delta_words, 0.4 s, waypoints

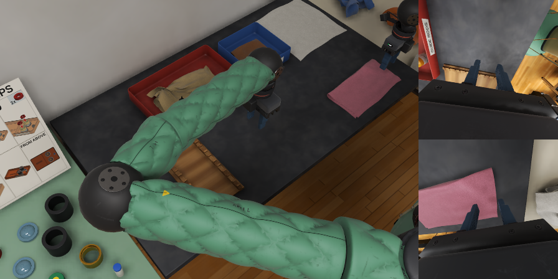R 616 1044 1090, -3 100 -2, 75 4 66, 44. L 130 939 754, 0 100 1, 63 1 -78, 36. Base. Camera 1091, 0 81 59, 100 0 0

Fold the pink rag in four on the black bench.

R left 1 down 3 away 1 tipnear 1 cw 3 L left 11 near 6 tipnear 1 B500500500
